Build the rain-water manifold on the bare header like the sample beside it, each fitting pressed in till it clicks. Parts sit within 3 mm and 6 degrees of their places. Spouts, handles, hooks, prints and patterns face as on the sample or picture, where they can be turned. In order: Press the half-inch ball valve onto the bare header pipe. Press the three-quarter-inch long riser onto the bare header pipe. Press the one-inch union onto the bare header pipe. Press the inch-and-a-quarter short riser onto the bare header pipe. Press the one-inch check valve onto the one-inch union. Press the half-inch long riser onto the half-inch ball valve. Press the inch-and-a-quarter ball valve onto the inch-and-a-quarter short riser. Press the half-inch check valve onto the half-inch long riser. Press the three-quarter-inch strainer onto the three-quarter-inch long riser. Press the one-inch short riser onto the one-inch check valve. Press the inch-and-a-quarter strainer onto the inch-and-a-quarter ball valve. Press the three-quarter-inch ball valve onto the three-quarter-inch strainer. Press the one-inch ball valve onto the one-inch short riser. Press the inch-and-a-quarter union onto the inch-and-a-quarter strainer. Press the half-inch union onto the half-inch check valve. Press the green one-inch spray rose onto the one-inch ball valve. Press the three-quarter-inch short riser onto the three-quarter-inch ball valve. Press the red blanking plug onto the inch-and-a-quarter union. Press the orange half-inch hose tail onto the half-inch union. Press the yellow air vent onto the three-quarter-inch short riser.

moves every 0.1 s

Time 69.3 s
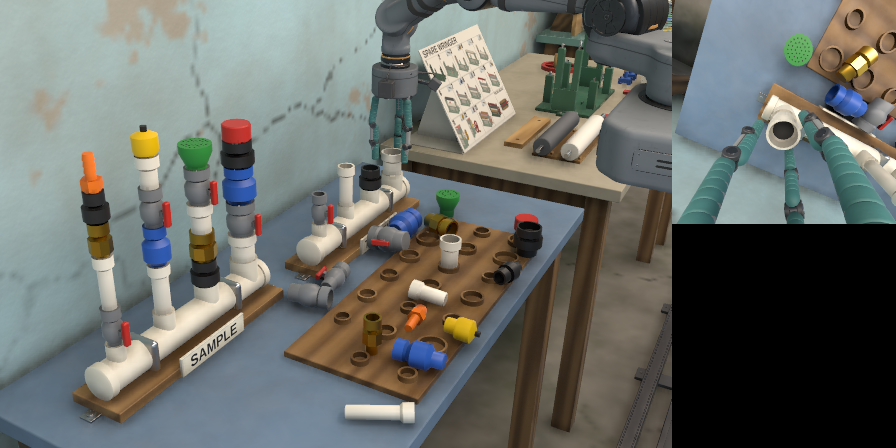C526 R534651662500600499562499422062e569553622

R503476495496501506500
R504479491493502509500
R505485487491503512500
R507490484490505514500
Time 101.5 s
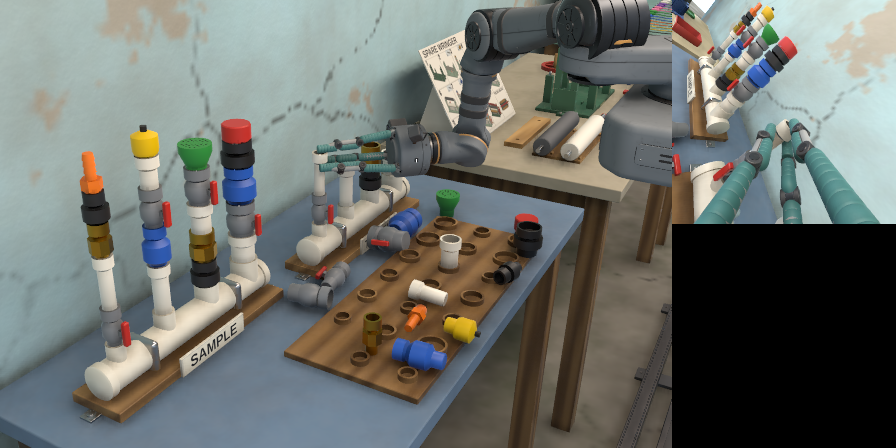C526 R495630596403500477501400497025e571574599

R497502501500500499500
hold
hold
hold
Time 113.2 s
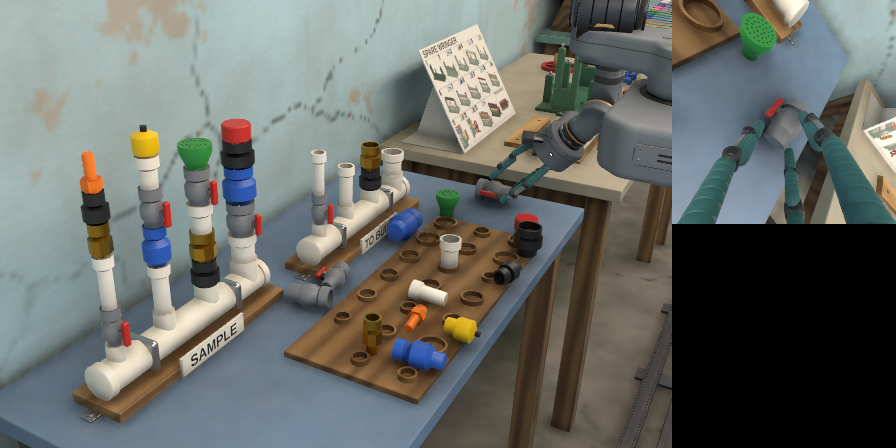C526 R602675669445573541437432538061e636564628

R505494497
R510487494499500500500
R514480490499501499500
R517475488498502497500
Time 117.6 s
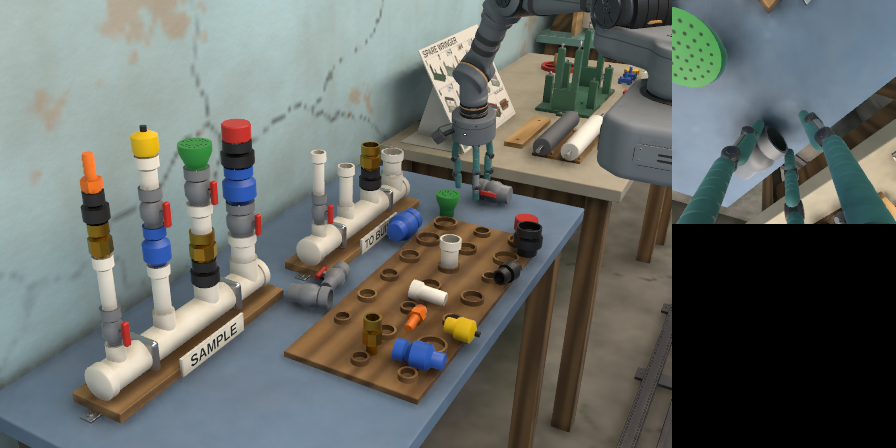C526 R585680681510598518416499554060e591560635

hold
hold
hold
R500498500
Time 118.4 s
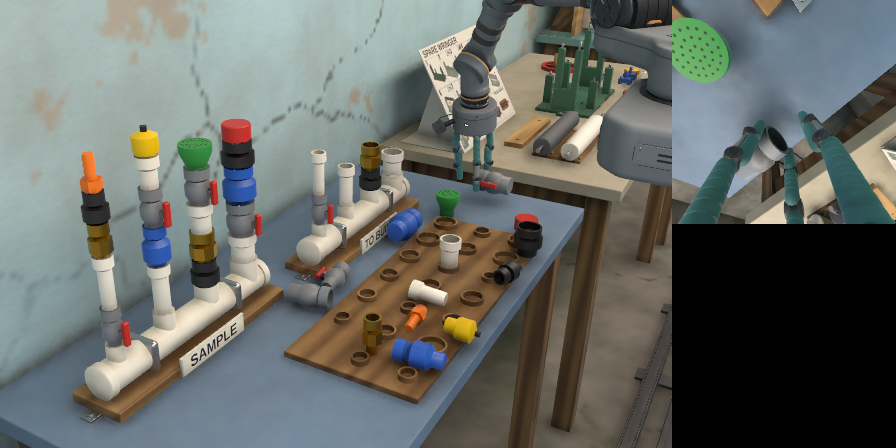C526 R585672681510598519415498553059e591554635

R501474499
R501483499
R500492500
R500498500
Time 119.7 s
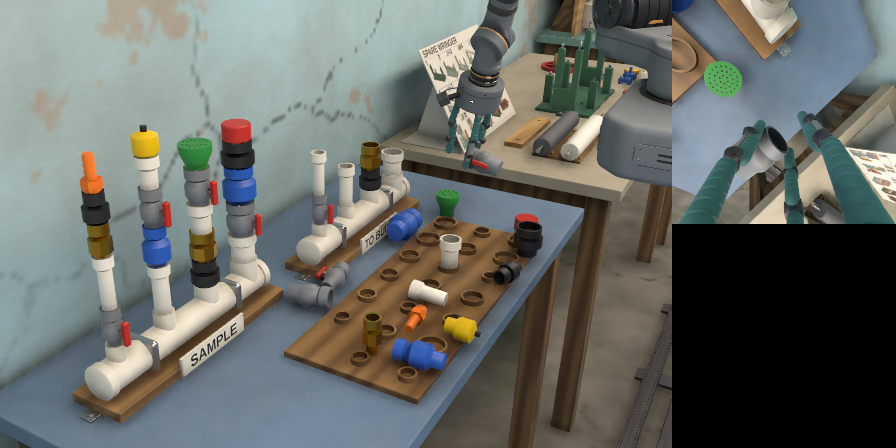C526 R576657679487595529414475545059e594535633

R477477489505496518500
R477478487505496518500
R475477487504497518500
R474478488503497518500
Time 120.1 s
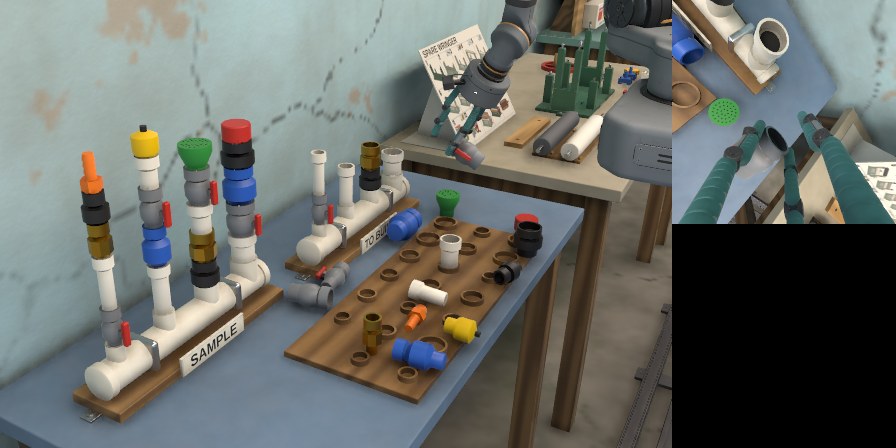C526 R566646675462585536423450538059e599528632

R474478489503497519500
R476479490503497519500
R476479491503497519500
R476479490503497519500
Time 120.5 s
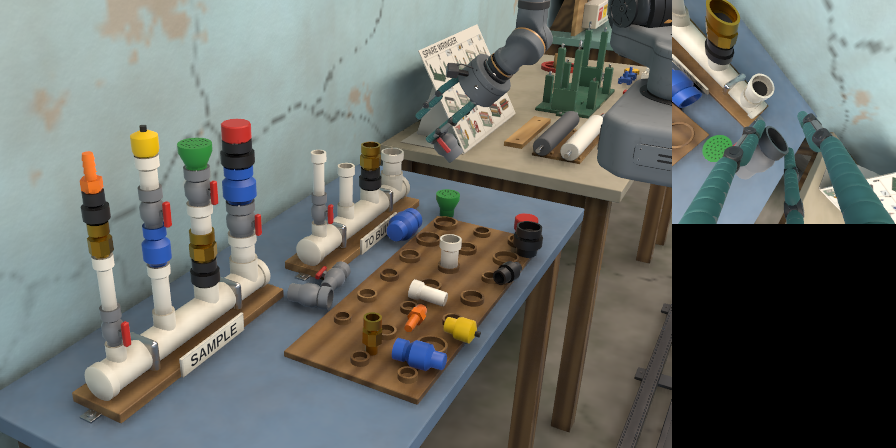C526 R555637671439569538438428532059e603527633

R476481490503497519500
R478482491503497519500
R480483492504497519500
R481484493504496518500
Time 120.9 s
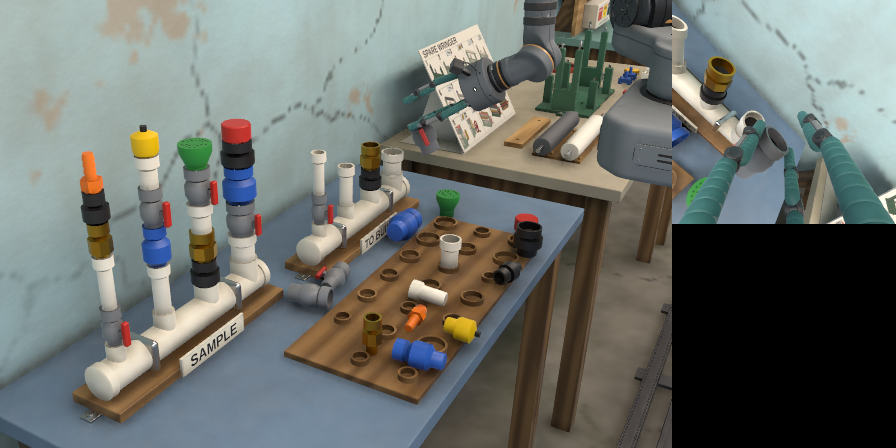C526 R546630667421548539459412525059e604534636

R482486493505496518500
R483487493505495518500
R485488493507495517500
R487489494508494516500
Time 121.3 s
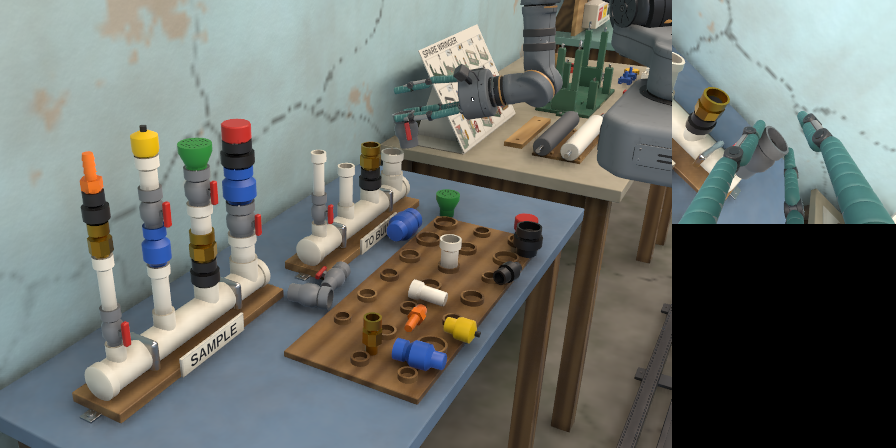C526 R539624664409522536481403513059e604547639

R489492494509494515500
R491495495510494513500
R493501497508496510500
R496506498505497507500
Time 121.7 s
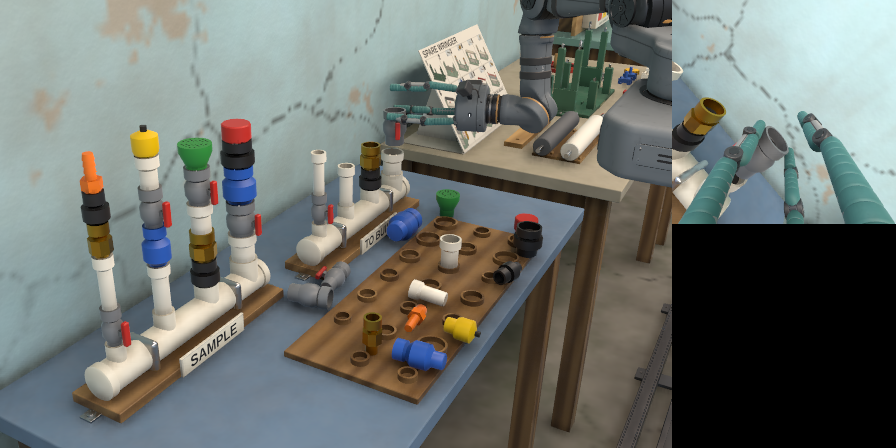C526 R535623662405501530498400500059e605562639

R499509498503499504500
R500508499
R500505500
hold
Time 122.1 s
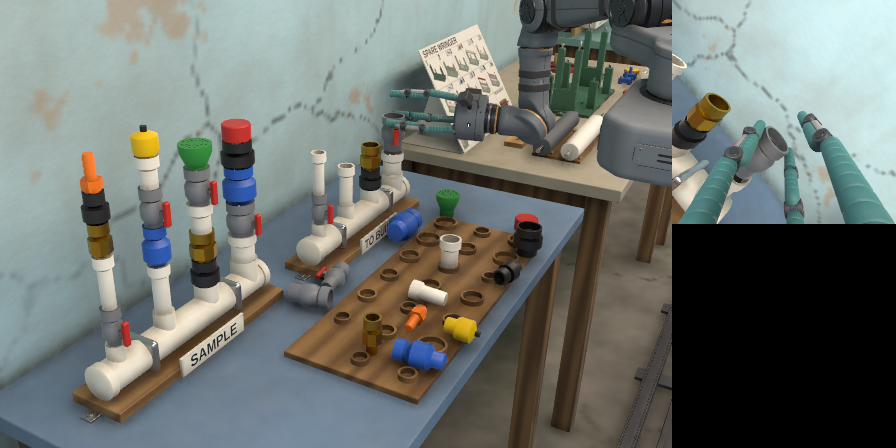C526 R535626662405499530501400498059e605568639

hold
hold
R500501500501499499500
R500503500
R501506500501500500500
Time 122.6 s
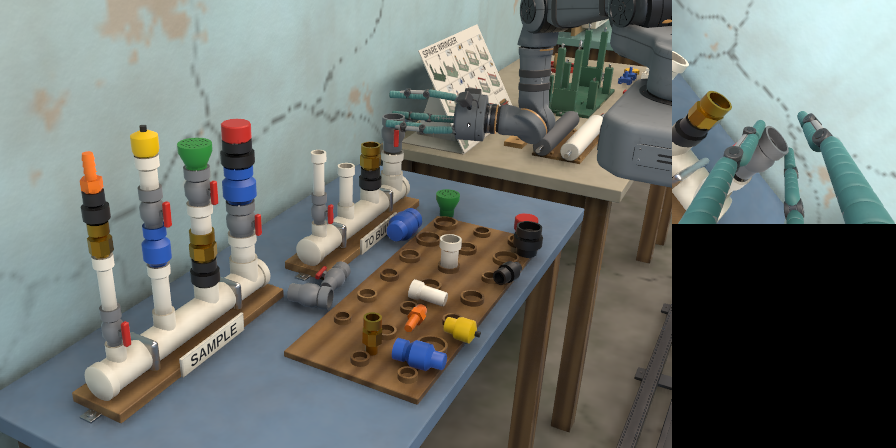C526 R535627662404500529499400497059e606568639

R501509500
R500510500
R500509500
R500505500
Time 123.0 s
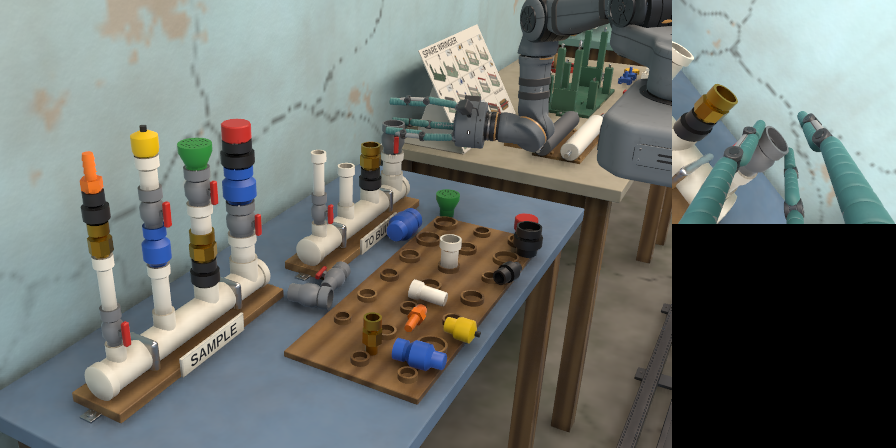C526 R535631662404499529500400496059e606573638

R500501500
hold
hold
R500500500500500500514
hold
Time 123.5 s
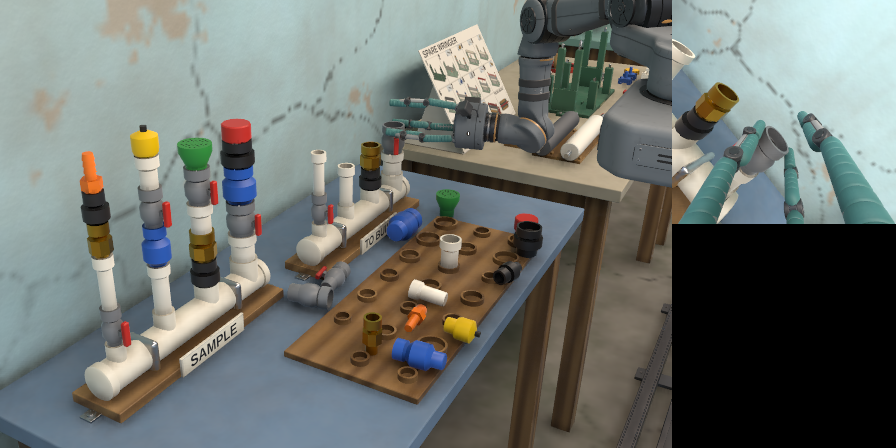C526 R535632662404499529500400496059e606573638

hold
hold
hold
hold
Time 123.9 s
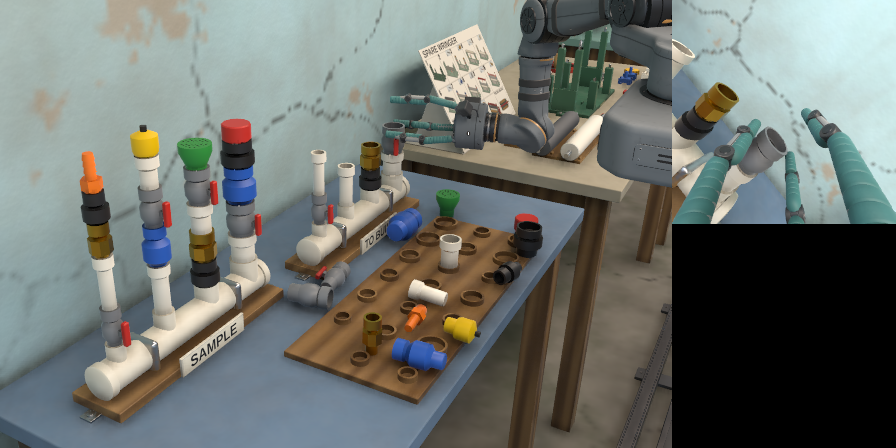C526 R535631662404499529500400496073e606573638

R503500499
R507500498
R514500497499500499500
R520499495498501498500
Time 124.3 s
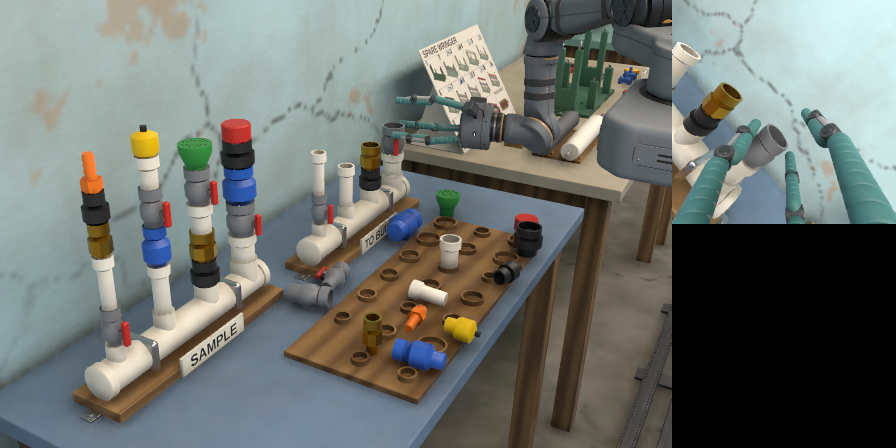C526 R539632661405501530499400497073e608573639

R520499496495502496500
R513499497492502493500
R505499499489503490500
R500499500487503489500
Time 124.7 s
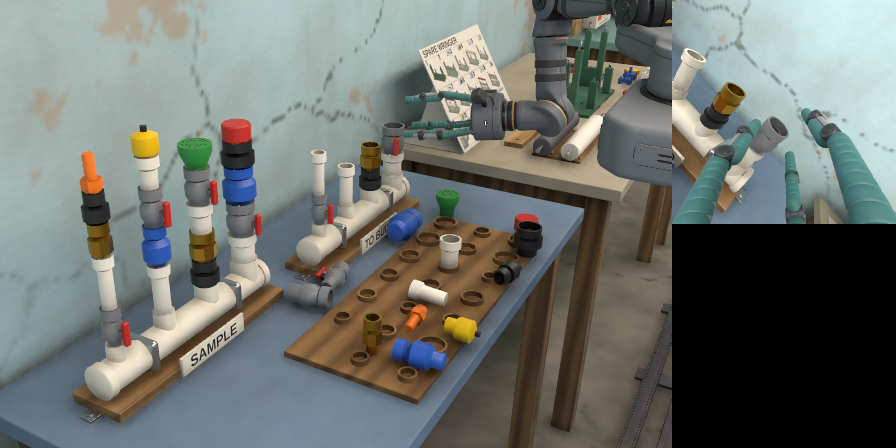C526 R544631660407516533488401512073e611563641

R498498500488503488500
R498497500489504486500
R498497501490504485500
R497497501491504485500
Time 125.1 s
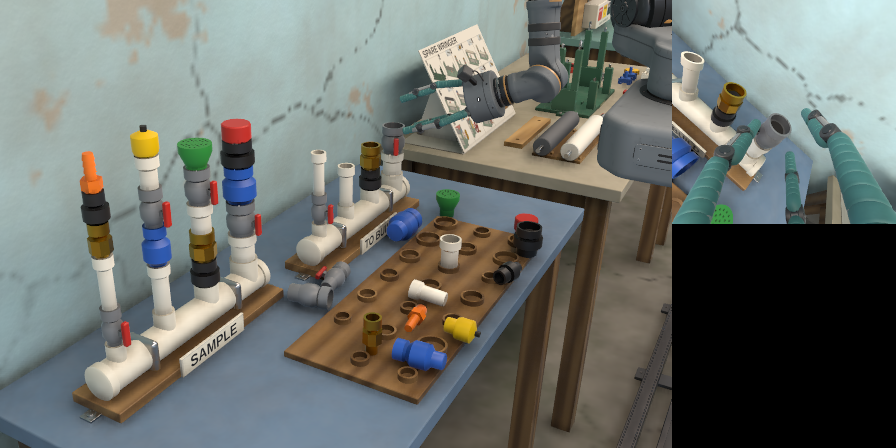C526 R543630661414539534470409529073e606544639

R496496501493504484503
R496496501494504483500
R497496501495504483500
R497495501495505483500
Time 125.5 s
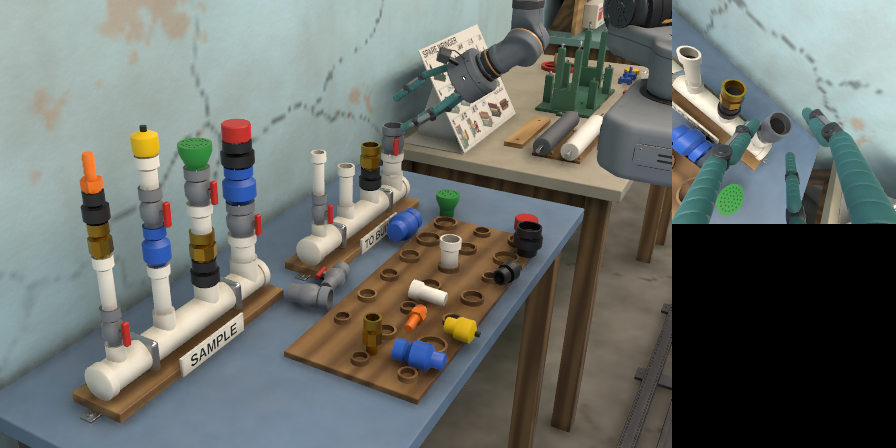C526 R541628661429562533452422540076e598526631

R496495502496506483500
R496495502496507483500
R495495503496508483500
R495495503495509484500
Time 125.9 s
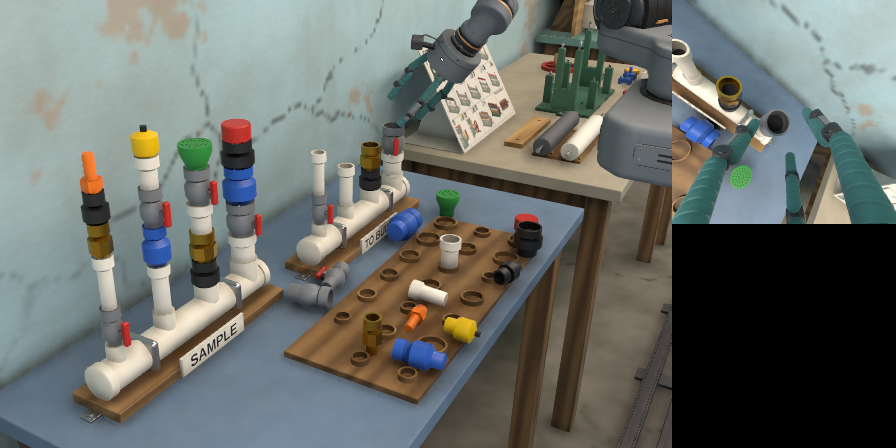C526 R539626662450579534439439551076e590513619

R496496502496508487500
R498497502497506491500
R499498502498506494500
R500498509499506495500e499502497
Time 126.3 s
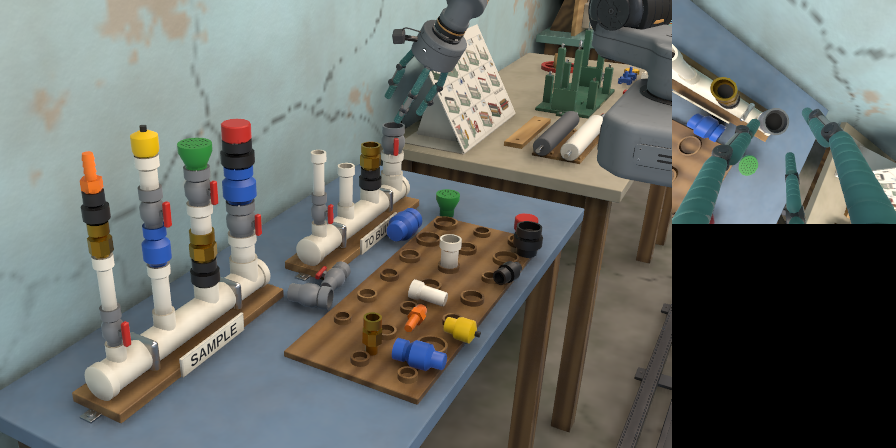C526 R538625663463587534438450560076e585510613

R499498507499505495500e508508498
R498498499497505495500e510509495
R498498495494508493500
R495498496493511491500
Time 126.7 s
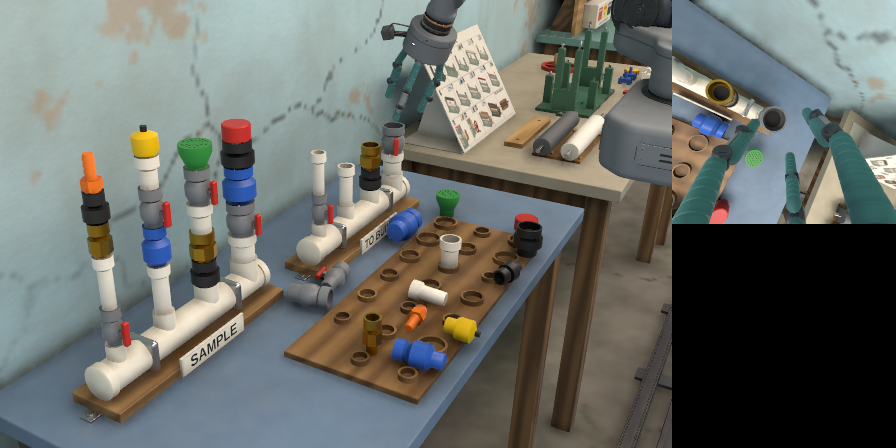C526 R538623663475592532441460570076e586513612

R493498499493514491500
R495499501492515492500
R498499502492515494500
R499499501491515495500
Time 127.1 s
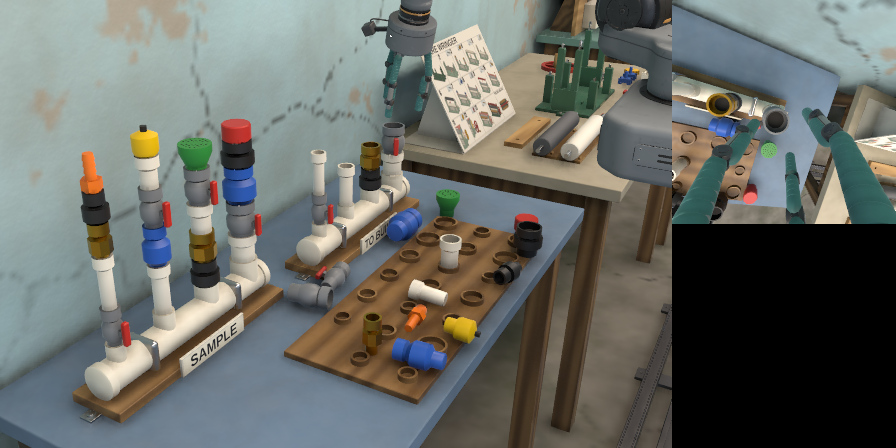C526 R536623664491597523454475586076e578517612

R497500500491515496500
R496501499491515497500
R497501499491515497500
R499501499491515498500
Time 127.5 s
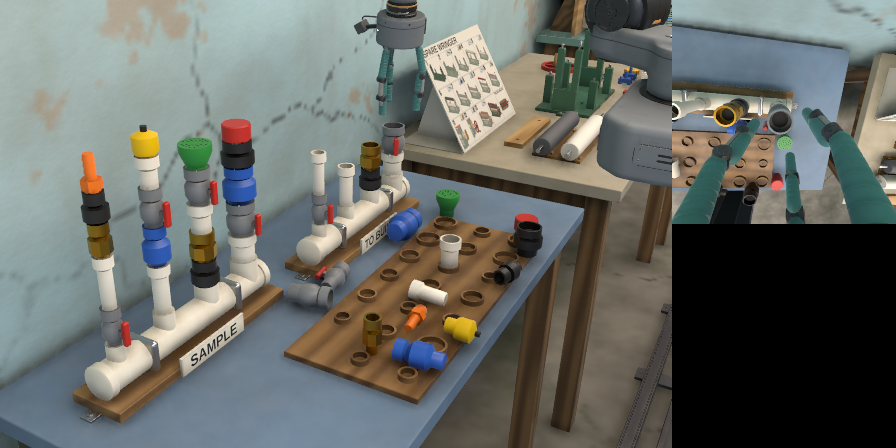C526 R534623663499600510474490596076e572525616

R498504499492514499500
R498506499493511500500
R499507500496506500500
R500506500498503500500
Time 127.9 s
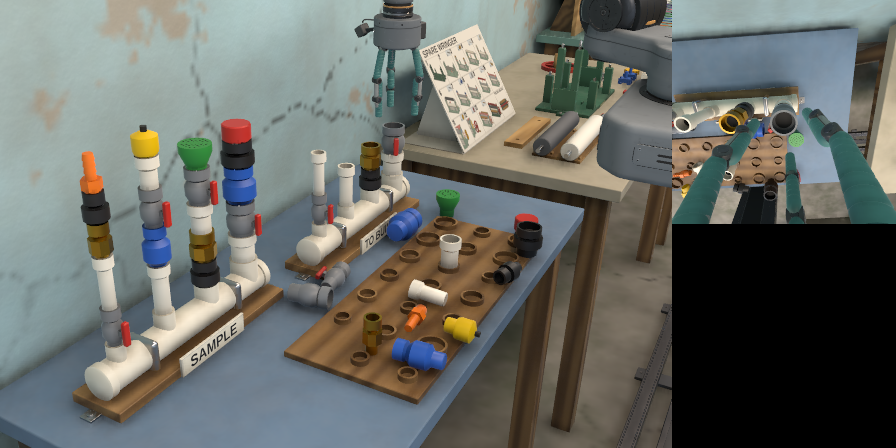C526 R534626663500600501488499599076e570534619

hold
hold
hold
hold
R500505501
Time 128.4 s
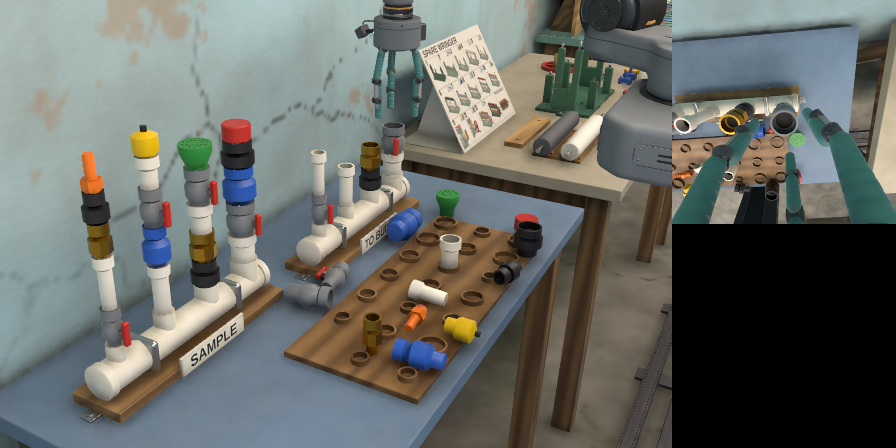C526 R534626663500600501489499599076e570534619

R499512501
R499522501501501501500
R499529501
R500529501
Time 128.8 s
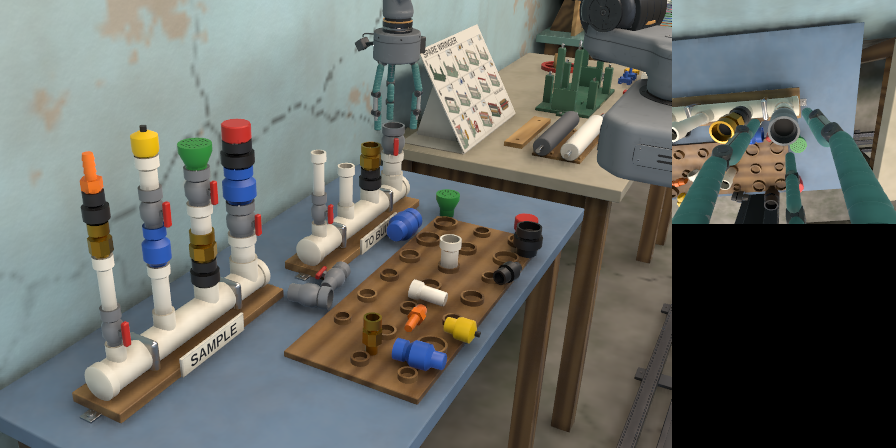C526 R534635664499600501489498599076e569539620

R500525500
R499516500500500500500
R499508500500500500460
R500503500500500500460
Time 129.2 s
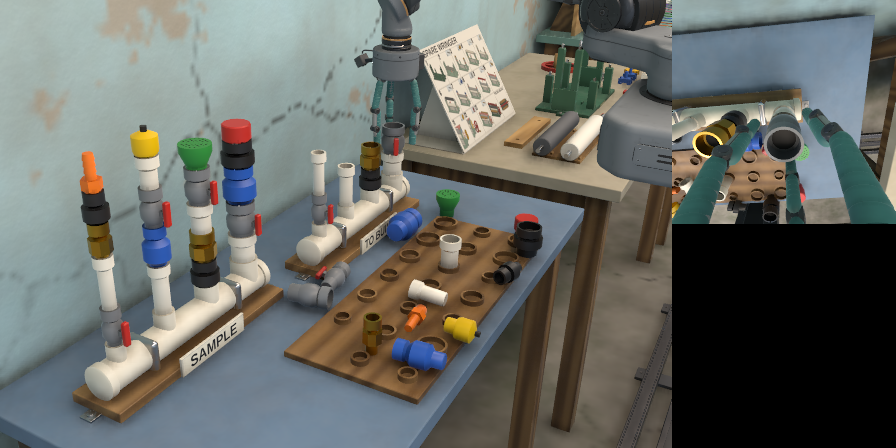C526 R534642664499600501489499599075e568545621

R500502500500500500460
R500501500500500500460
R500501500500500500460
R500500500500500500460
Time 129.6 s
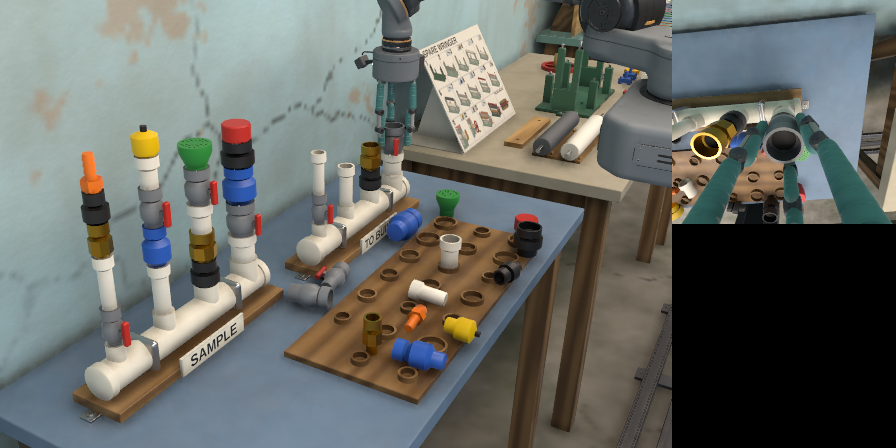C526 R534643664499600501490499599051e568545621

R500500500500500500490
R500500500500500500490
R500499500500500500490
R500494500
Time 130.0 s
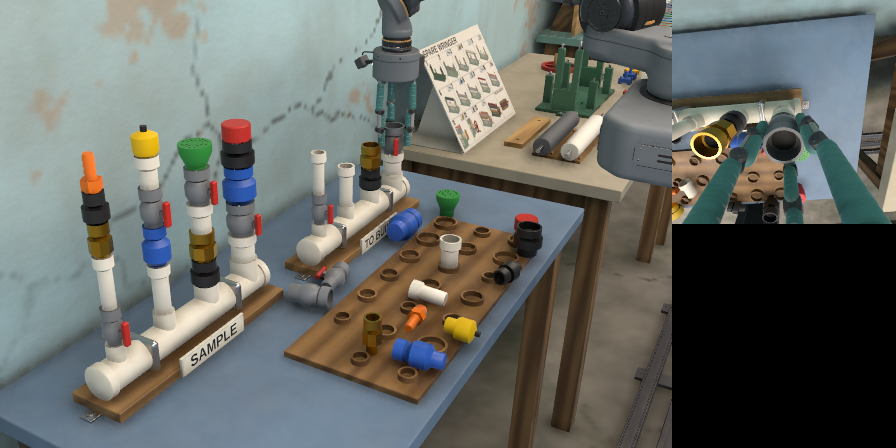C526 R534643664499600501490499599051e568545621

R500489500
R500486500
R500487500500497500500
R500492500500483500500
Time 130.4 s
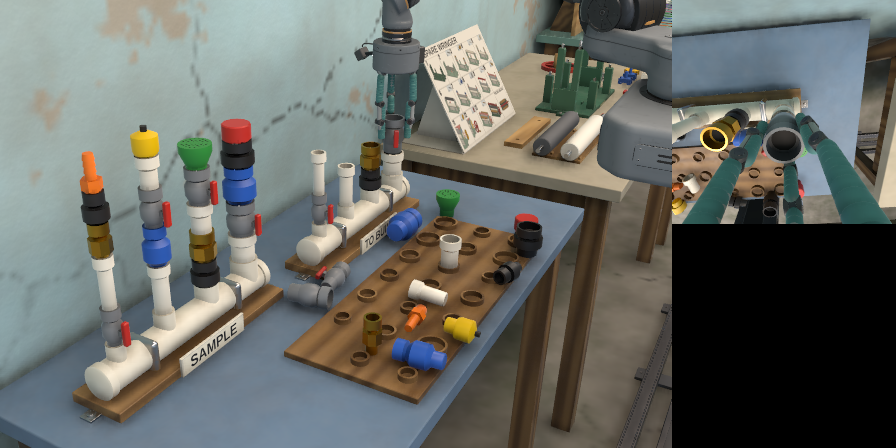C526 R534638664499600501488499599051e569542621

R500497500500468500500
R500499500500462500500
R500500500500460500500
R500500500500460500500e504503501
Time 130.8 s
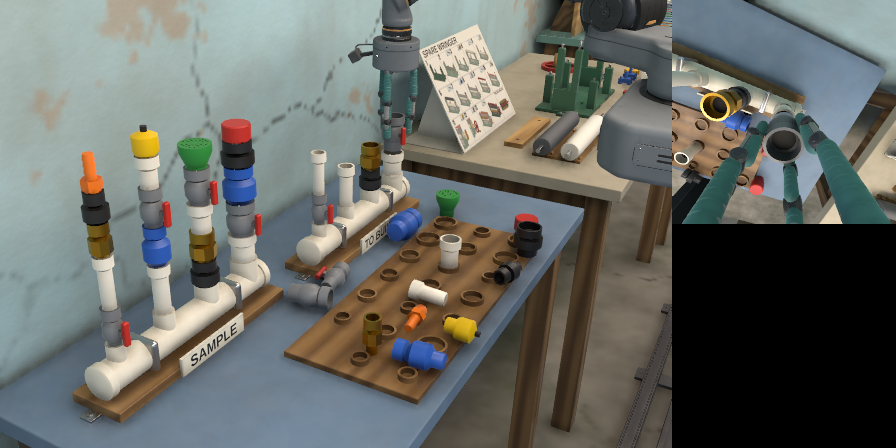C526 R533637664499600501439499579051e569541621

R500499500500463500500
R500499500499477501500
hold
R500500500500499500500
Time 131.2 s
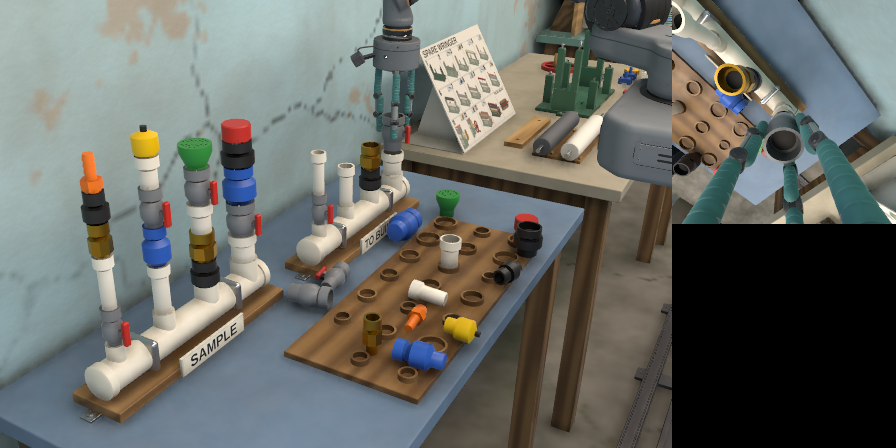C526 R533637664498600500415499553051e570542621

hold
hold
R501501499501500499500
R501504499
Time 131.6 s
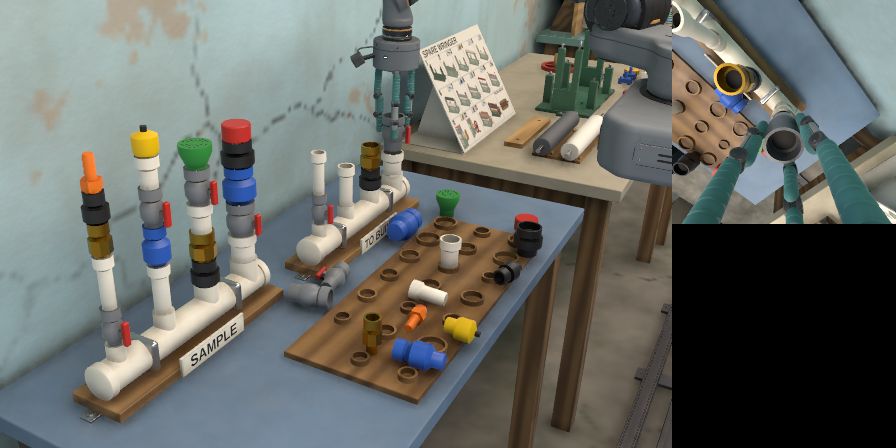C526 R534637664499600501415499553051e570542621

R500507500
R500510500500499500500
R500512500
R501514500
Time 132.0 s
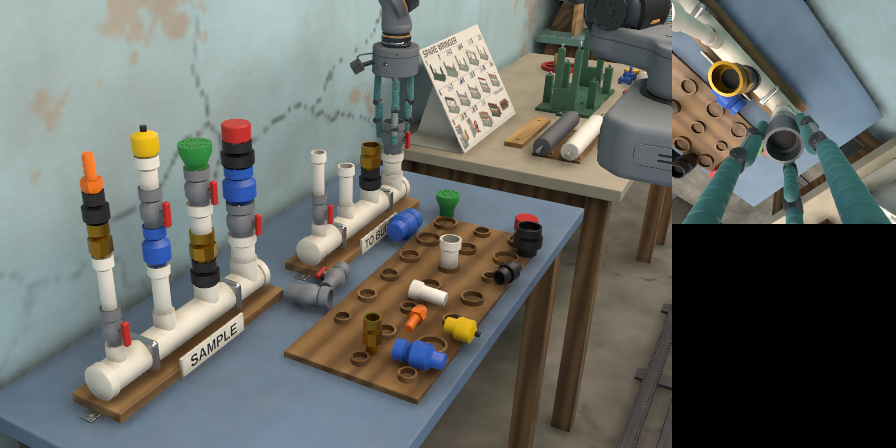C526 R534641663500600501414499552051e569545621

R501517500
R500516500
hold
R500509500
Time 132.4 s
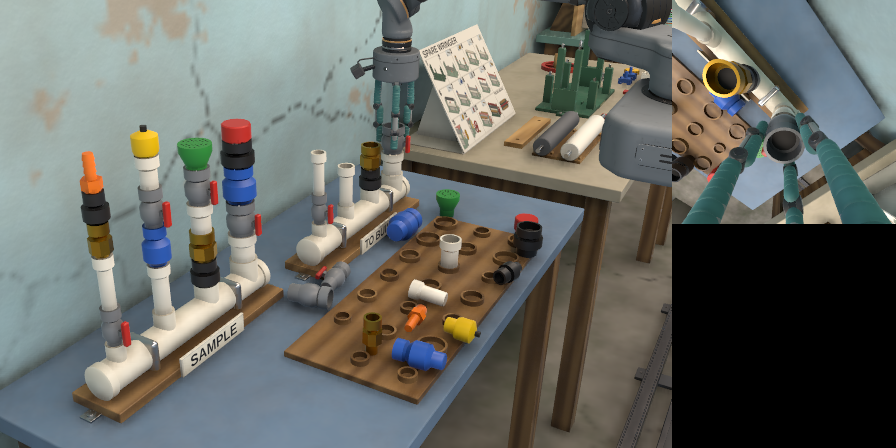C526 R534643663499600502414498552051e569547621

R500504500
R500499500
R500497500
hold
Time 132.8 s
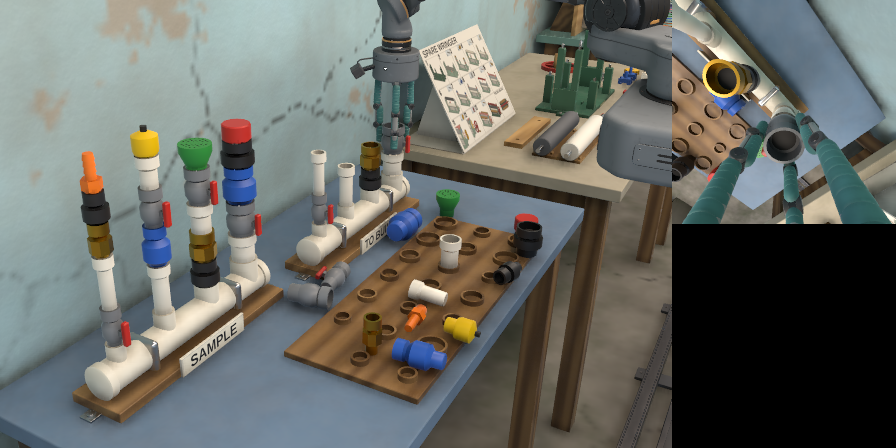C526 R534643663499600501414499552051e569545621

hold
R500498500500500500513
hold
hold
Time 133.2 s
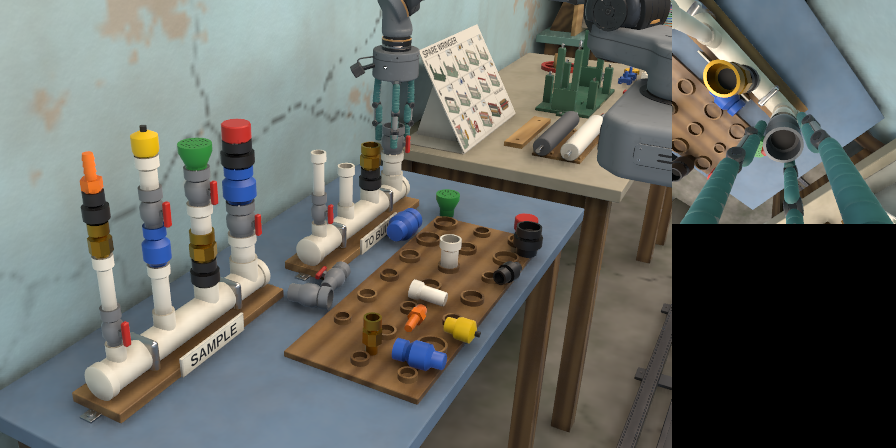C526 R533642664499600502414498552059e569545621

R501500499500500499500
hold
hold
R500498500
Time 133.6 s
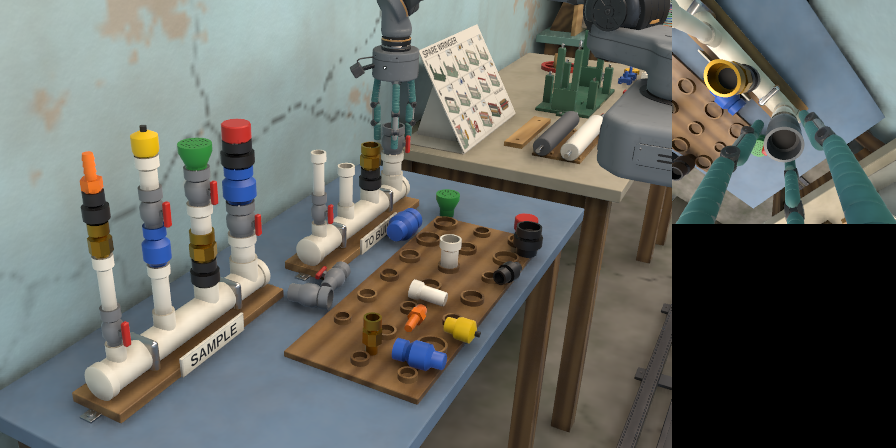C526 R534642663500600502414499552064e569545621

R500493500
R500485500
R500476497500501500500
R499473489499503499500
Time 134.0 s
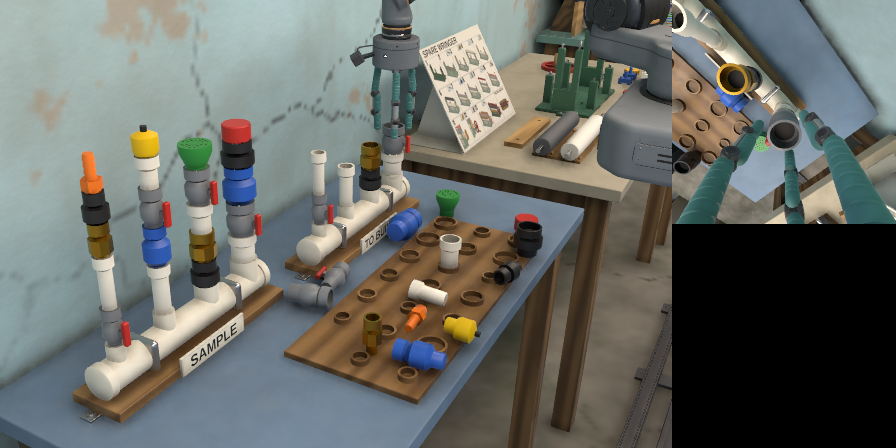C526 R533634663500600502415499553064e570540620

R499477478498505498500
R497487466497506496500
R496496455497507495500
R496503449497506494485e489489479
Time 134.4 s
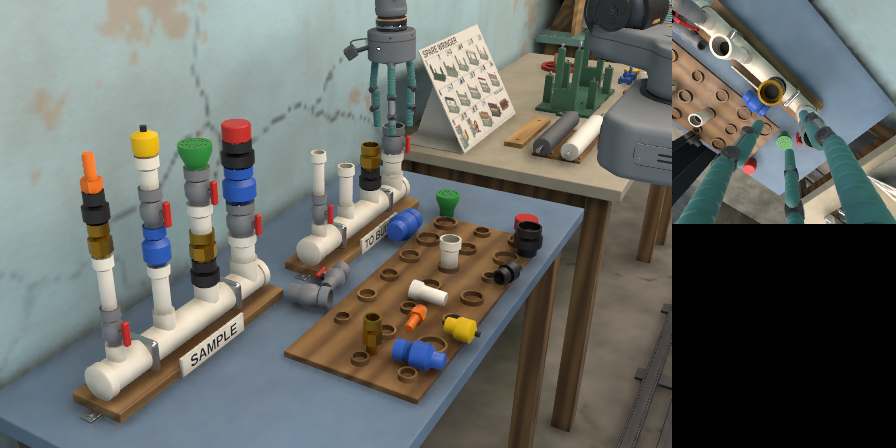C526 R531630646505600497420505560064e567530614

R496505448497505494500
R497506448497504494500
R496506448498502495500
R495507449499500495500
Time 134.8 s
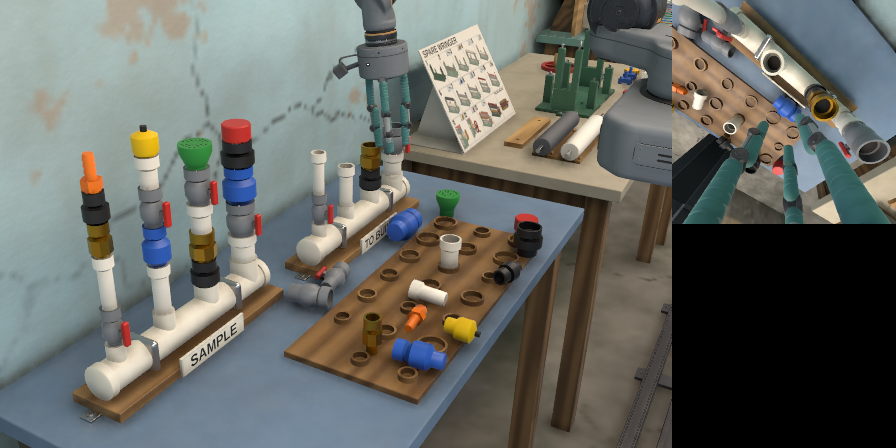C526 R529633624512599494424513564049e562527604

R496507449499500495500
R496507449500499496500
R496508450501498497500
R496508449501498497500
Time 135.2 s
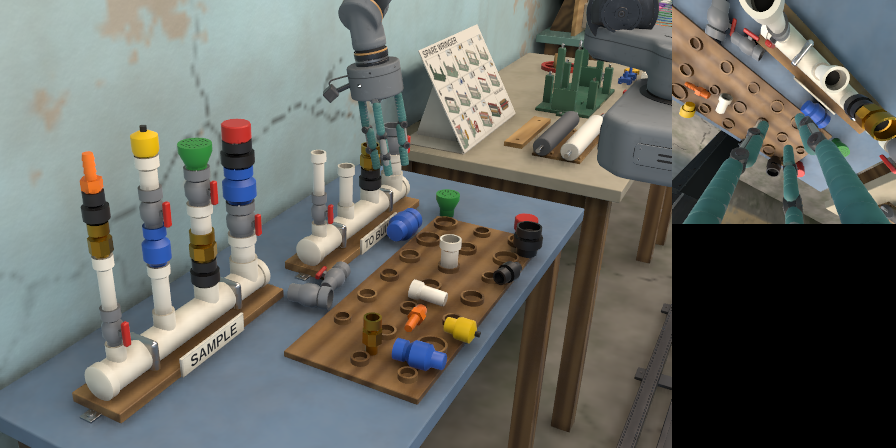C526 R526636602518598495424517562049e554525591

R496508450501497498500
R495508450502496499500
R495508450502497499500
R495509450502497500500
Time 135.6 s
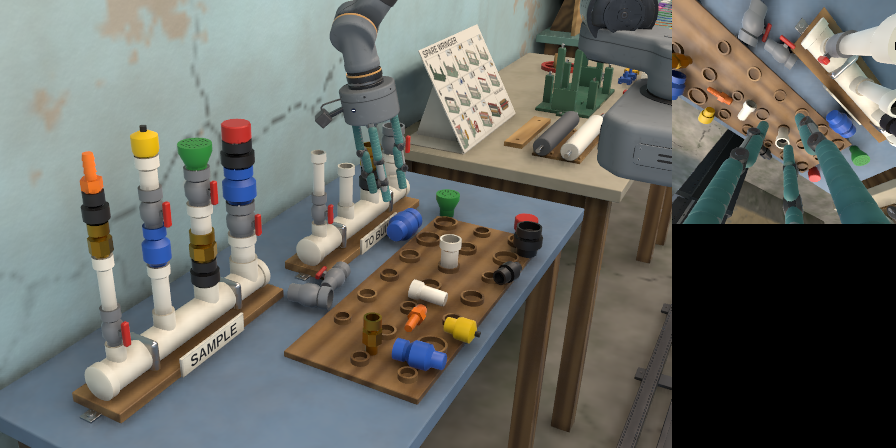C526 R523640579520598499421517559049e548524576

R495510450502497501500
R495510450502497502500e495506464
R495510450502497503500
R495510451501498504500
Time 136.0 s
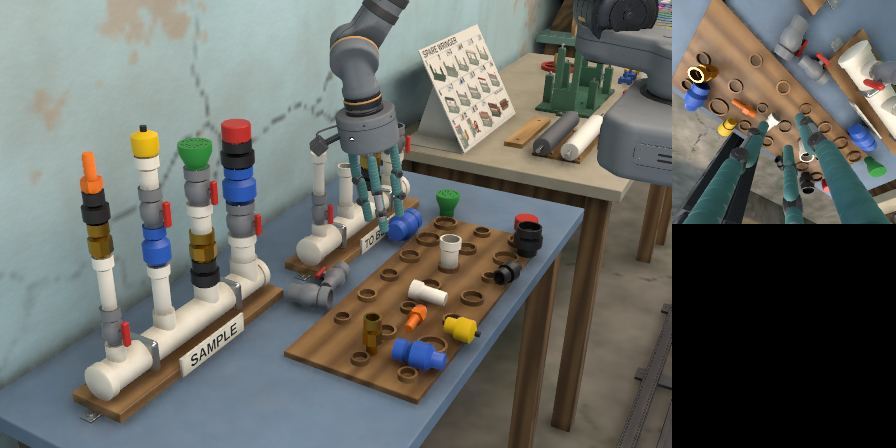C526 R520644557517598503418512556049e545526560

R495510450500499504500
R495511449500500505500
R495511450500502506500
R495512450499503506500
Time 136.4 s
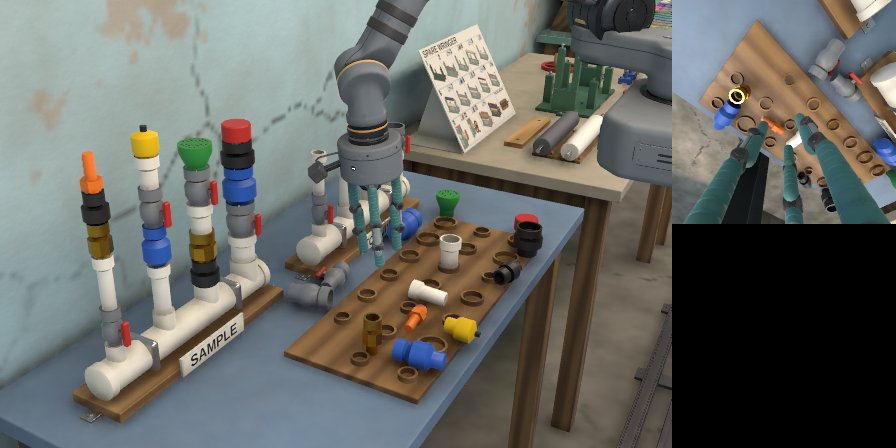C526 R516649535509599504418505558049e544528544

R494512450498504507500
R494514455498505507500
R495515461498506506500
R497514472498505504500
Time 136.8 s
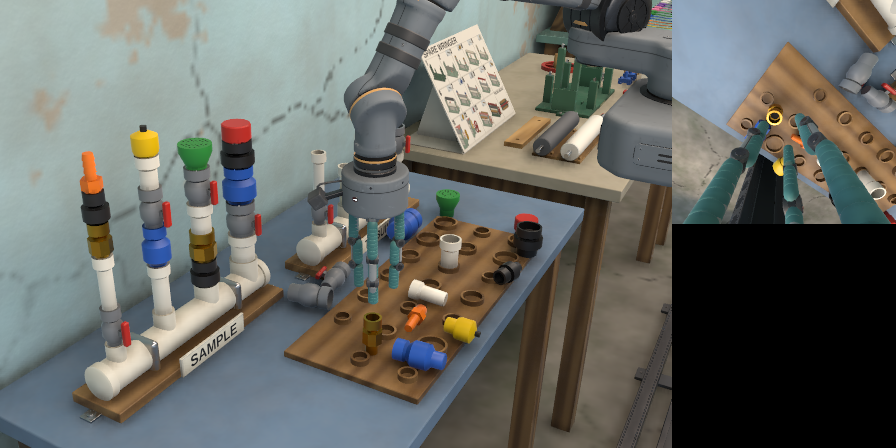C526 R514655517501600502423500564049e544533531

R498511484498503502500
R499507494
R499503499499500501500
hold
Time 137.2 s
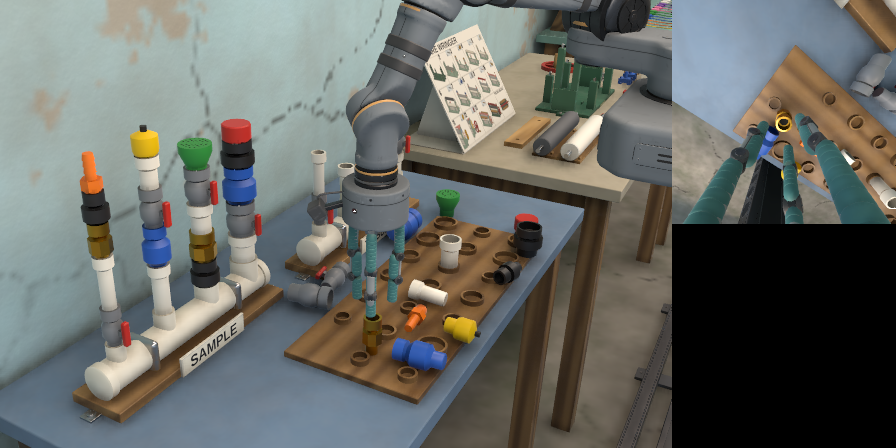C526 R513658514499600500424499565049e544536528

hold
hold
R500506500
R500513500
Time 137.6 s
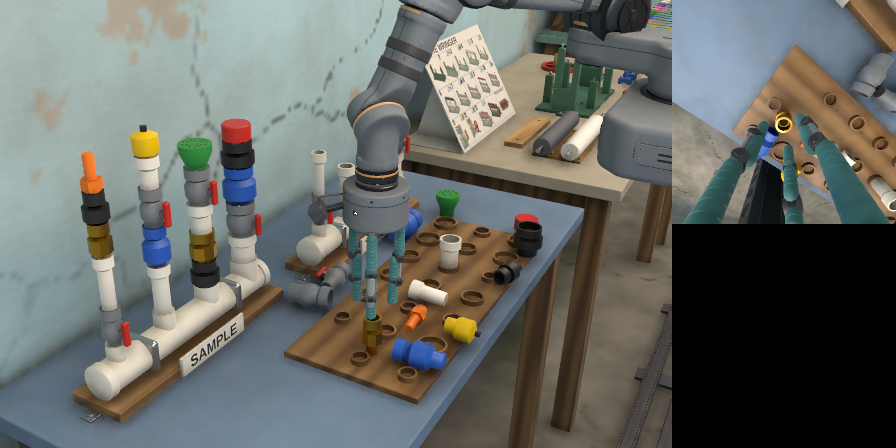C526 R513660514499600500424499565049e544536528

R500523500499501500500
R499529500
R499529500500500501500
R500525500
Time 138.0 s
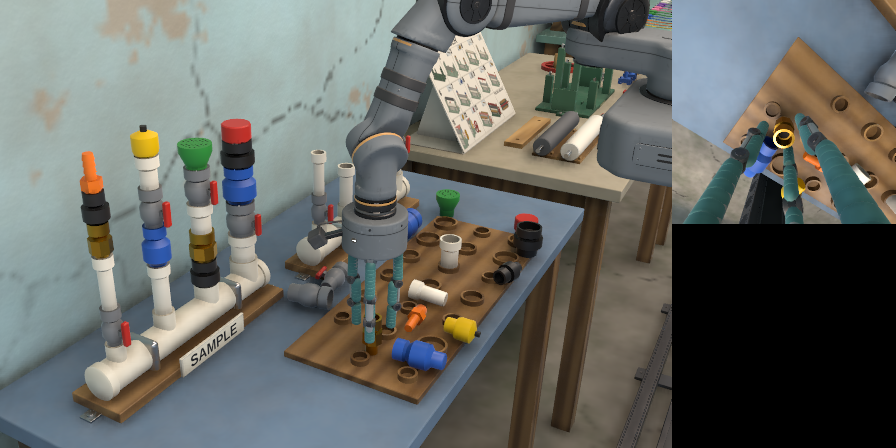C526 R513671514499600500424499565049e541546527

R500516500
R500507500500500500460
R500503500500500500460
R500502500500500500460
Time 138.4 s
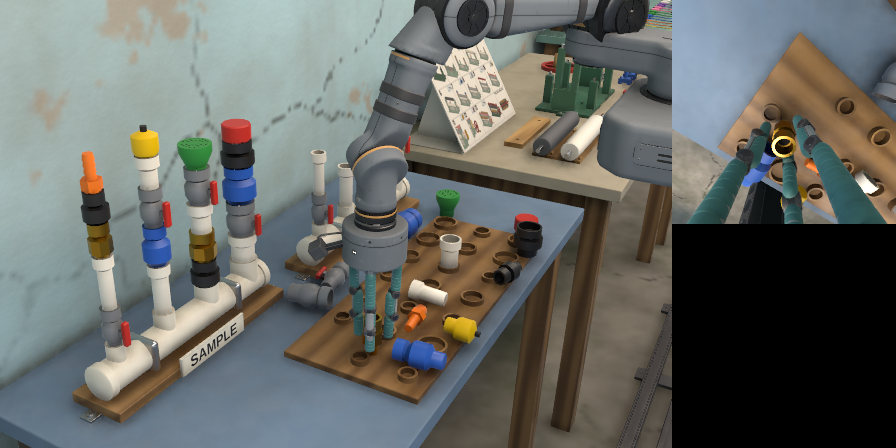C526 R513675514499600500424499565037e541550527

R500501500500500500460
hold
hold
hold
